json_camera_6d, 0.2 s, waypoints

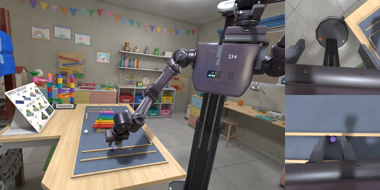R -154 262 749, -30 69 66, 91 0 42, 30. L 336 -109 492, -9 97 20, -90 -17 41, 110. Base. Camera 484, 10 -97 -20
{"right": {"position": [-0.154, 0.262, 0.749], "rotation": [-0.288, -0.722, 0.629, 0.909, 0.000, 0.417], "gripper": 0.030}, "left": {"position": [0.336, -0.109, 0.492], "rotation": [-0.433, 0.145, -0.890, -0.897, -0.171, 0.408], "gripper": 0.110}, "base": [0.000, 0.000, 0.000]}

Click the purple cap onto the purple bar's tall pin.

{"right": {"position": [-0.156, 0.277, 0.752], "rotation": [-0.293, -0.720, 0.629, 0.907, -0.002, 0.421], "gripper": 0.030}, "left": {"position": [0.335, -0.109, 0.492], "rotation": [-0.432, 0.144, -0.890, -0.897, -0.172, 0.408], "gripper": 0.110}, "base": [0.000, 0.000, 0.000]}
